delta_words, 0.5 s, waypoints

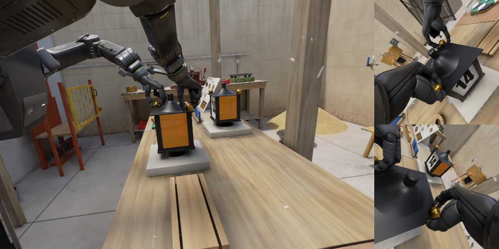R -4 117 625, 0 100 0, 64 0 77, 36, tips 12 15 104, 20 64 105, 5 64 105, -8 34 55, -18 33 50. L -131 117 726, 0 100 1, -99 0 11, 16, tips 15 -25 104, 19 -53 105, 4 -53 104, -8 -34 48, -18 -34 44. Base. Camera 339, -2 28 96, 100 8 0

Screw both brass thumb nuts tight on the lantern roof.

R right 0 cw 1 open 1t500500500i500500500m500500500r500500499l500500499 L right 2 away 1 cw 25 close 14t500473488i498512496m501510496r500499499l500499499
